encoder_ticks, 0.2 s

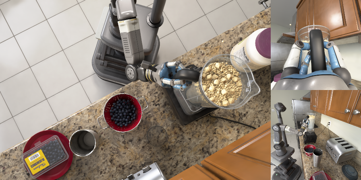R joints -28 2 110 144 87 9, 302 305 425, 4 69 72, 71 49 -50, 0, tips 0 -8 117, 8 0 117, 0 5 117, -4 0 117. Torso joints 106. Camera 466 172 1149, -12 -1 -99, -28 96 2
1730,2075,3304,3681,3041,2149,0,0,-8,117,8,0,117,0,5,117,-4,0,117,106

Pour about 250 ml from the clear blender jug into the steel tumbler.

1714,2085,3295,3715,3056,2135,0,0,14,100,-24,0,88,0,-24,88,23,0,88,106
